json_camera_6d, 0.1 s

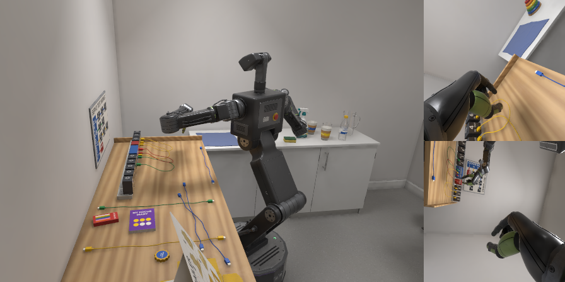R 300 -327 2205, -83 6 56, -56 -14 -82, 7, tips 15 31 124, 15 63 126, 7 43 74, -10 40 66, -21 39 60. L -181 -73 1961, -29 81 52, -9 52 -85, 13, tips 15 -27 125, 15 -66 126, 7 -44 74, -10 -40 66, -21 -39 60. Base. Camera 781, 3 -94 -35
{"right": {"position": [0.300, -0.327, 2.205], "rotation": [-0.030, 0.988, -0.150, -0.561, -0.141, -0.816], "gripper": 0.007, "thumb": [0.015, 0.031, 0.124], "index": [0.015, 0.063, 0.126], "middle": [0.007, 0.043, 0.074], "ring": [-0.010, 0.040, 0.066], "little": [-0.021, 0.039, 0.060]}, "left": {"position": [-0.181, -0.073, 1.961], "rotation": [0.954, 0.289, 0.077, -0.088, 0.518, -0.851], "gripper": 0.013, "thumb": [0.015, -0.027, 0.125], "index": [0.015, -0.066, 0.126], "middle": [0.007, -0.044, 0.074], "ring": [-0.010, -0.040, 0.066], "little": [-0.021, -0.039, 0.060]}, "base": [0.000, 0.000, 0.000]}

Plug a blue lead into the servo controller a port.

{"right": {"position": [0.299, -0.327, 2.205], "rotation": [-0.030, 0.988, -0.148, -0.562, -0.139, -0.815], "gripper": 0.007, "thumb": [0.016, 0.032, 0.125], "index": [0.015, 0.063, 0.126], "middle": [0.007, 0.044, 0.074], "ring": [-0.010, 0.040, 0.066], "little": [-0.021, 0.039, 0.059]}, "left": {"position": [-0.181, -0.073, 1.960], "rotation": [0.954, 0.289, 0.077, -0.088, 0.520, -0.850], "gripper": 0.013, "thumb": [0.015, -0.027, 0.125], "index": [0.015, -0.067, 0.126], "middle": [0.007, -0.044, 0.073], "ring": [-0.010, -0.041, 0.066], "little": [-0.021, -0.039, 0.060]}, "base": [0.001, -0.001, -0.014]}
